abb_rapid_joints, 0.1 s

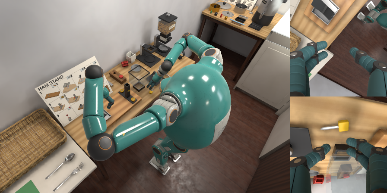R joints 75 51 -82 137 44 -79 5, 342 -71 62, 34 19 -92, -23 97 11, 31, tips 0 -25 145, 12 23 146, -12 24 146. L joints -10 104 44 123 -66 100 -102, 294 383 304, 1 0 -100, -79 -61 0, 44, tips 0 31 146, 12 -30 147, -12 -30 147. Torso joints 470. Base. Camera -200 645 1059, 39 -48 -79, -74 -67 4
T_ROB_R: MoveAbsJ [75.2,51.1,-82.5,137.3,43.8,-78.6,4.5], vmax, fine, tool0;
T_ROB_R: g_MoveTo 31.2;
T_ROB_R: Set_thumb [0.0,-24.9,145.2];
T_ROB_R: Set_index [11.5,23.1,146.3];
T_ROB_R: Set_middle [-11.5,23.5,146.4];
T_ROB_L: MoveAbsJ [-9.8,103.9,43.7,123.2,-66.2,99.6,-102.2], vmax, fine, tool0;
T_ROB_L: g_MoveTo 44.1;
T_ROB_L: Set_thumb [0.0,31.1,145.6];
T_ROB_L: Set_index [11.5,-30.2,146.5];
T_ROB_L: Set_middle [-11.5,-30.1,146.7];
Set_torso [469.6];
Set_base [0.0,0.0,0.0];

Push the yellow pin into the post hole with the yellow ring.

T_ROB_R: MoveAbsJ [75.0,51.3,-82.6,137.6,43.0,-78.7,4.7], vmax, fine, tool0;
T_ROB_R: g_MoveTo 30.8;
T_ROB_R: Set_thumb [0.0,-25.0,145.2];
T_ROB_R: Set_index [11.5,23.2,146.2];
T_ROB_R: Set_middle [-11.5,23.6,146.3];
T_ROB_L: MoveAbsJ [-9.8,104.0,43.6,123.2,-66.2,99.5,-102.2], vmax, fine, tool0;
T_ROB_L: g_MoveTo 43.9;
T_ROB_L: Set_thumb [0.0,31.0,145.7];
T_ROB_L: Set_index [11.5,-30.4,146.5];
T_ROB_L: Set_middle [-11.5,-30.0,147.0];
Set_base [0.1,0.0,0.0];
